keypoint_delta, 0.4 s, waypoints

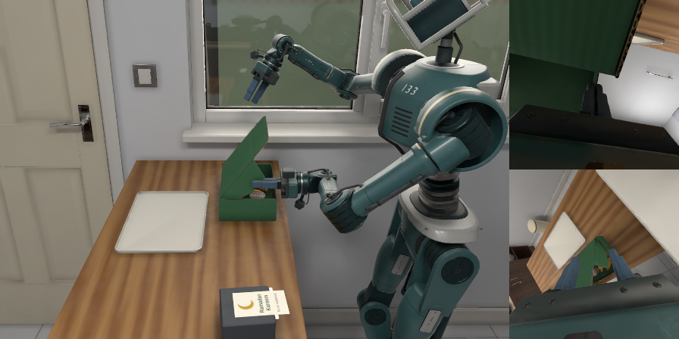R -5 470 1593, -49 85 -19, 40 41 82, 55. L 13 639 1280, -100 3 2, -2 -1 -100, 2. Base. Camera 765, 1 42 91, 100 -1 0

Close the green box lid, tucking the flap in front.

R492502456494489486526510463 L499501500500504504500503495
